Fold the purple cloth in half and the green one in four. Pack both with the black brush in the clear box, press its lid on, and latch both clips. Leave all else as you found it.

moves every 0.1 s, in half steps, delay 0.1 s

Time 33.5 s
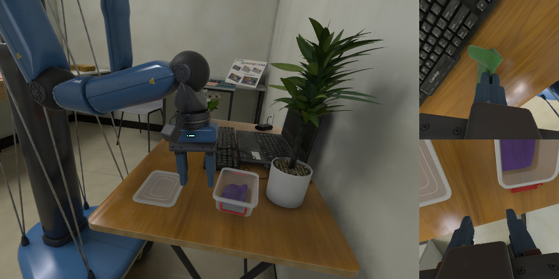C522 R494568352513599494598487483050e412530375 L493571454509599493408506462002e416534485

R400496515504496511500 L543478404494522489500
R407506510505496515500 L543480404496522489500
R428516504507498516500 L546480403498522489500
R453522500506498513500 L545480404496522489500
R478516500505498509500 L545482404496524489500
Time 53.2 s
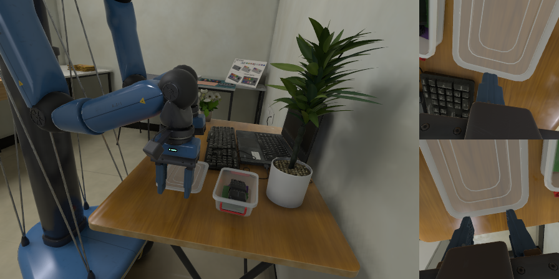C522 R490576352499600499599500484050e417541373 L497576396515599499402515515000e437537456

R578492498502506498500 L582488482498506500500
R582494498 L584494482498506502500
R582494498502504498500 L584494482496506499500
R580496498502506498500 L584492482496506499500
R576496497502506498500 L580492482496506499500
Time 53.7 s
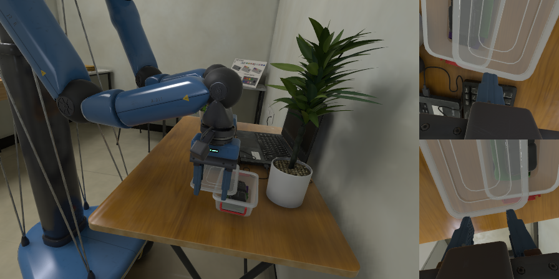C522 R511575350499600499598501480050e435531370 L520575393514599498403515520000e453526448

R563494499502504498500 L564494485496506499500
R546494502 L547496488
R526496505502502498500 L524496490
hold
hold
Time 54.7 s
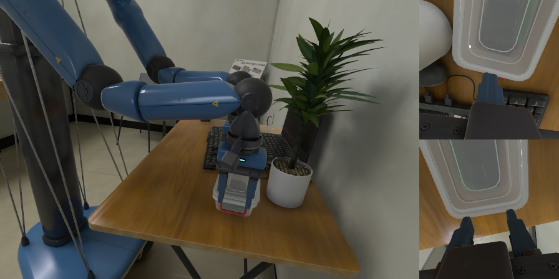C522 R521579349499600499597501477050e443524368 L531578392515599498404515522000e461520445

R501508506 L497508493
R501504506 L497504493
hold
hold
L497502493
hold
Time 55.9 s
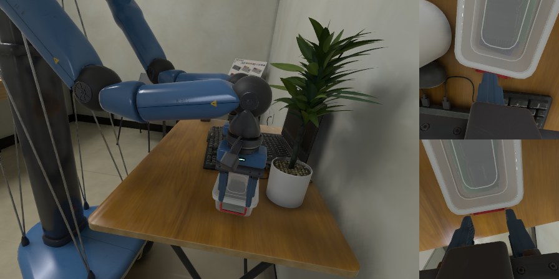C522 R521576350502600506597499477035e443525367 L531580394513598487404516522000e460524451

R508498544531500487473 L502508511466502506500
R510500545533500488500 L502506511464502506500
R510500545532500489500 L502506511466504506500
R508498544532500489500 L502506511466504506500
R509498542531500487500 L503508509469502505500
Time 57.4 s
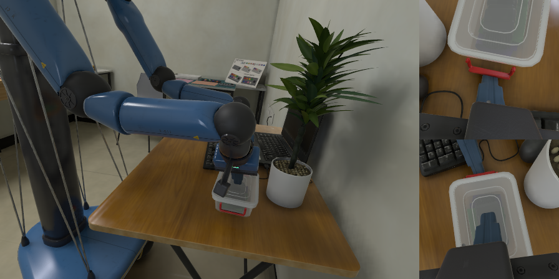C522 R526577371521582554596492475000e438528365 L531589395503581441403516517000e458530464

L502482500
L501480504
L501480504
L502480500
L501480496
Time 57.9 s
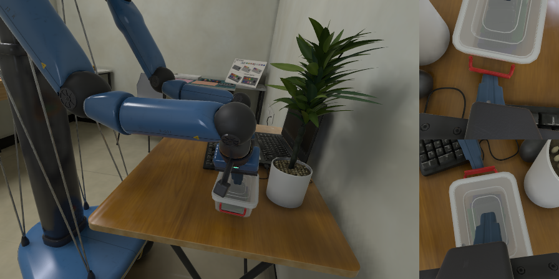C522 R526577371521582554596492475000e438528365 L532586397503581441403516517000e458531465

L498480489
L498484487
L498488487
L498490487
L500494490
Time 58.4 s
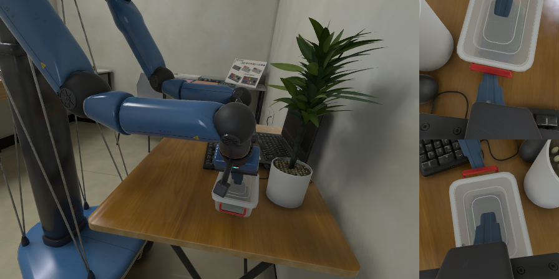C522 R526577371521581554596491475000e438528365 L531581394503580441403516517000e458530464

L499498494
hold
hold
R496494497 L500484502503504509500
R490482486500502502500 L498468502503508517500
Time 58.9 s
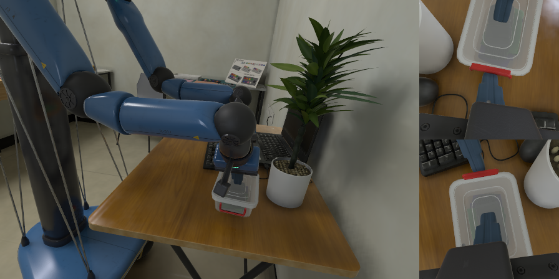C522 R525577371521582554597492475000e437528365 L531580393500581442403513518000e459529463

R488482455 L492462476502506513500
R482494428 L484468442
R479506411 L479484415
R478518407 L478500407
R480534417 L481510424
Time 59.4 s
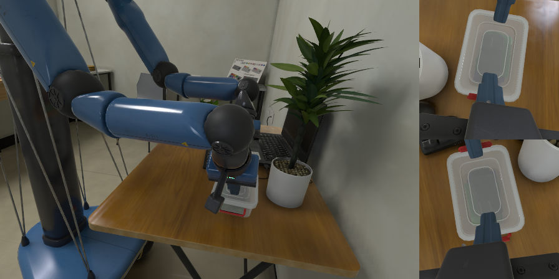C522 R520577352521582554596492474000e437526356 L526574377494582442403508521000e463523454

R487546437 L489512449
R492550466 L494516475
R498544489 L497518491
R501530506 L498512500
R503518515
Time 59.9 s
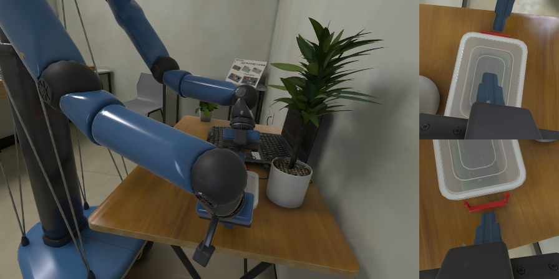C522 R519588344521582554596492474000e439522351 L525577369495581442403508521000e464520449

R505510519
R505502517
R504496513
R502494511
R503488505
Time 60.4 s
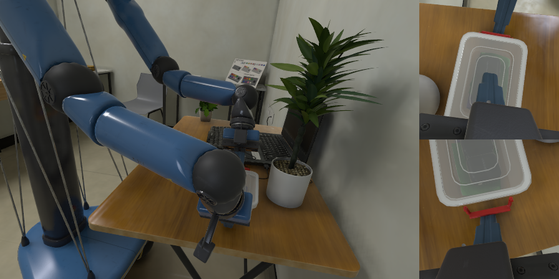C522 R519589346521582553596492474000e438523353 L525577370494582442403508521000e464520450

R502484500
R501480496
R501480496
R502480500
R501480504
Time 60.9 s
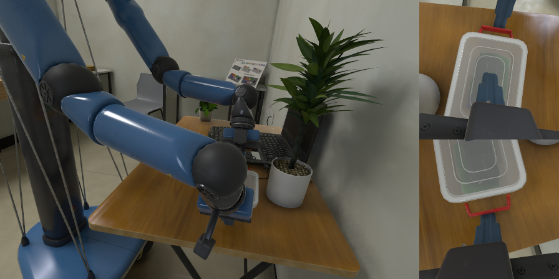C522 R519585345521582553596492474000e438523352 L525577370494582443403508521000e464520450

R503482509
R502484511
R504488511
R505492509
R503494509
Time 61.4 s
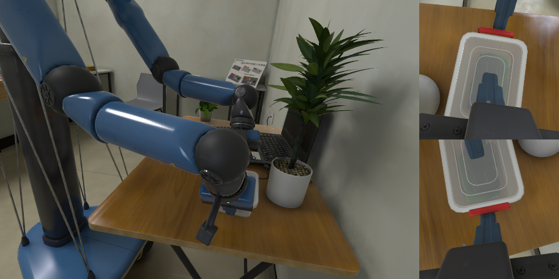C522 R519581347521582553596492474000e437524354 L525577370495581442403508521000e464520450

R503498507
hold
R503498505
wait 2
R499490492502500498540 L496494499500500500540
R493478481502500498540 L497476508500500500540
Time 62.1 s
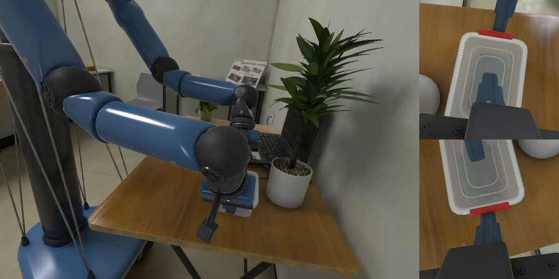C522 R519581348521582553596492474000e437525354 L525577370494582442403508521000e463521450

R480466476500500500540 L499468530500500500540
R465456480500500500540 L496470558500500500540
R459448480500500500540 L494472582500500500540
R458446482500498500540 L493474596500500502540
R466458486500498500539 L493476596500500502540
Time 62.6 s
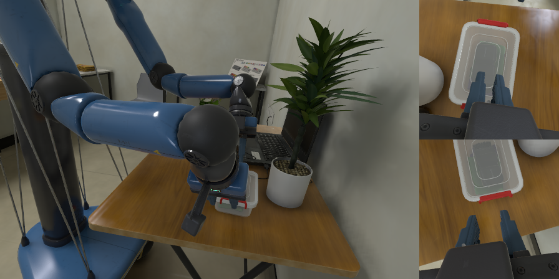C522 R512570342521582553596492474048e431528353 L524569384495582443402508520029e458529460

R477470490 L494478590500500500540
R489486494 L495482572500502500529
R496496497 L497486550
L499492526
R500500500
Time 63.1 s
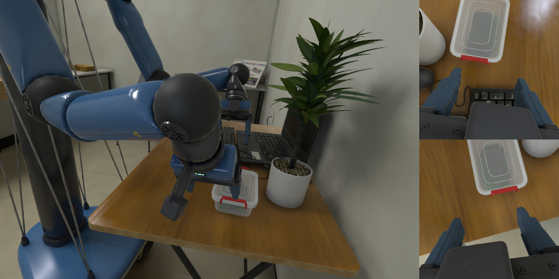C522 R507564340521582553596492474080e430529352 L523564403494582442403508521080e454534468

hold
hold
hold
hold
hold
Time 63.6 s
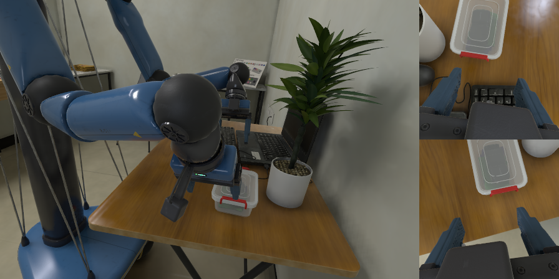C522 R507564340521582553596492475080e430529352 L523564404494582443403508521080e454534468

hold
hold
hold
hold
hold
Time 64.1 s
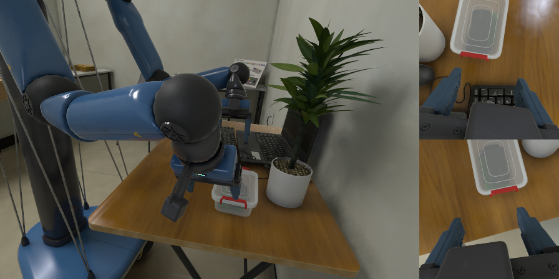C522 R507564340521582553596492475080e430529352 L523564404494582443403508521080e454534468

done
